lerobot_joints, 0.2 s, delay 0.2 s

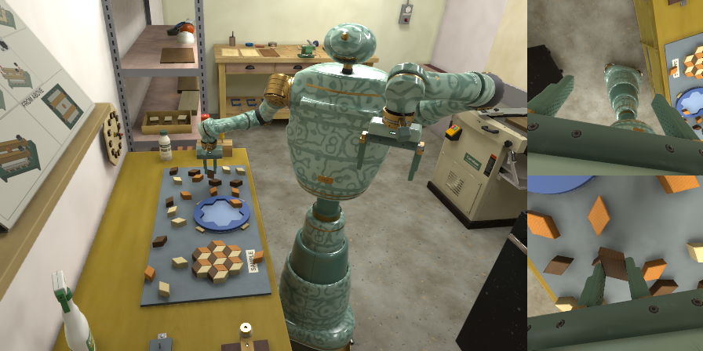R joints -46 23 52 120 87 -116 -16, 87 -530 98, 0 0 -100, 49 -87 0, 29. L joints 129 32 -110 80 161 -120 86, 481 200 503, 0 0 -100, 0 -100 0, 110. Torso joints 481. Base. Camera 1299 205 935, -80 -31 -52, -39 92 4
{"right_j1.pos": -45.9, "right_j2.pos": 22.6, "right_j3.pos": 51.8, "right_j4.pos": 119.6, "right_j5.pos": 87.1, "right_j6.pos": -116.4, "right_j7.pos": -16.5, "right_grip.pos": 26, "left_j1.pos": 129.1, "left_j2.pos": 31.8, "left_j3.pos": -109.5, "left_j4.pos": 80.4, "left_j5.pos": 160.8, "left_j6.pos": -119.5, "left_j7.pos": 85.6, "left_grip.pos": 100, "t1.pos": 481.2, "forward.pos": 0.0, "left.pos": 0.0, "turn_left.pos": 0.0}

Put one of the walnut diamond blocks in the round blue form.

{"right_j1.pos": -35.1, "right_j2.pos": 33.0, "right_j3.pos": 36.0, "right_j4.pos": 120.6, "right_j5.pos": 87.4, "right_j6.pos": -121.5, "right_j7.pos": 19.0, "right_grip.pos": 19, "left_j1.pos": 129.1, "left_j2.pos": 31.8, "left_j3.pos": -109.5, "left_j4.pos": 80.4, "left_j5.pos": 160.9, "left_j6.pos": -119.6, "left_j7.pos": 85.6, "left_grip.pos": 100, "t1.pos": 480.5, "forward.pos": -0.2, "left.pos": 0.1, "turn_left.pos": 0.0}
